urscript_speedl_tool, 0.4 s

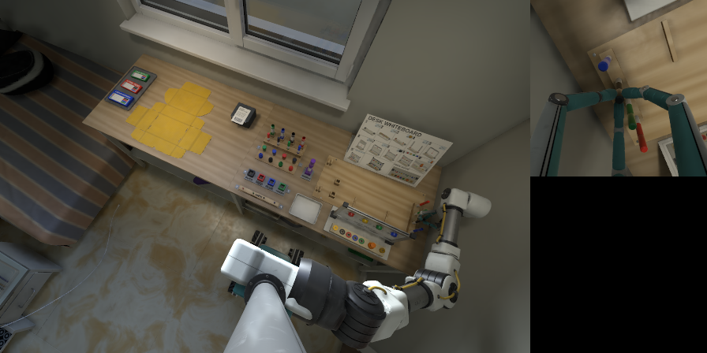R 766 1142 216, 0 100 0, -18 0 98, 8, tips 0 -9 200, 9 6 200, -10 6 201. Base. Camera 1254, -1 93 36, 100 1 0

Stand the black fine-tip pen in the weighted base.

speedl(in_tool([0.001, 0.000, -0.060, 0.00, 0.00, 0.00]), a=5)
rq_move(255)
set_thumb([0.000, 0.000, 0.000])
set_index([-0.002, -0.002, -0.001])
set_middle([0.002, -0.002, -0.001])
set_base([0.000, 0.000, 0.000])
